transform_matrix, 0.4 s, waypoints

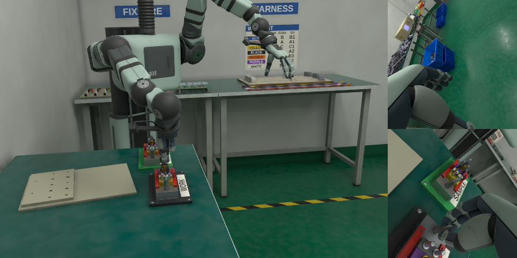R 529 -288 58, 0 -1 -100, -80 60 0, 4, tips 12 32 104, 20 50 105, 5 47 104, -9 34 53. L 482 289 235, 0 0 -100, -100 0 0, 81, tips 13 10 103, 18 -89 104, 3 -89 105, -11 -90 102. Base. Camera 1299 -836 416, -73 63 -27, 66 75 -3
right matrix: -0.601 -0.799 -0.002 0.529 -0.799 0.601 -0.009 -0.288 0.009 -0.004 -1.000 0.058; gripper: 0.004; thumb: 0.012 0.032 0.104; index: 0.020 0.050 0.105; middle: 0.005 0.047 0.104; ring: -0.009 0.034 0.053
left matrix: 0.000 -1.000 -0.002 0.482 -1.000 0.000 0.000 0.289 0.000 0.002 -1.000 0.235; gripper: 0.081; thumb: 0.013 0.010 0.103; index: 0.018 -0.089 0.104; middle: 0.003 -0.089 0.105; ring: -0.011 -0.090 0.102
base: 0.000 0.000 0.000

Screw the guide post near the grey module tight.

right matrix: -1.000 0.031 -0.002 0.527 0.031 1.000 -0.005 -0.288 0.002 -0.005 -1.000 0.058; gripper: 0.000; thumb: 0.014 0.045 0.099; index: 0.018 0.044 0.103; middle: 0.005 0.042 0.102; ring: -0.009 0.034 0.051
left matrix: 0.000 -1.000 -0.001 0.481 -1.000 0.000 0.000 0.289 0.000 0.001 -1.000 0.236
